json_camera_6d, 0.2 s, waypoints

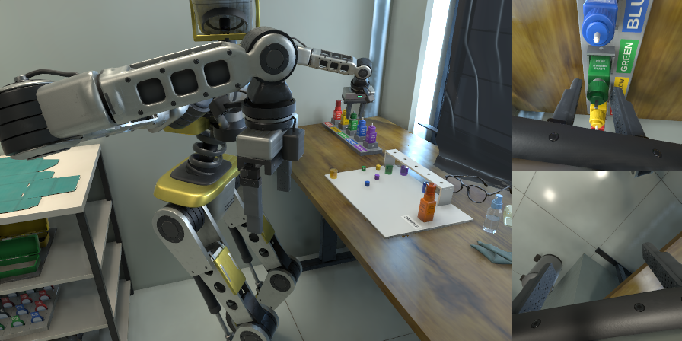R 22 46 546, 3 90 44, 38 -42 82, 110. L 394 -222 1499, 3 70 71, -100 5 -1, 38. Base. Camera 569, -3 -90 -44
{"right": {"position": [0.022, 0.046, 0.546], "rotation": [-0.923, -0.139, 0.358, 0.383, -0.417, 0.824], "gripper": 0.110}, "left": {"position": [0.394, -0.222, 1.499], "rotation": [0.040, 0.709, -0.704, -0.999, 0.050, -0.006], "gripper": 0.038}, "base": [0.000, 0.000, 0.000]}

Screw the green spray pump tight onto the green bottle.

{"right": {"position": [0.022, 0.046, 0.546], "rotation": [-0.923, -0.139, 0.358, 0.383, -0.417, 0.824], "gripper": 0.110}, "left": {"position": [0.393, -0.223, 1.499], "rotation": [0.463, 0.548, -0.697, -0.885, 0.236, -0.402], "gripper": 0.038}, "base": [0.000, 0.000, 0.000]}
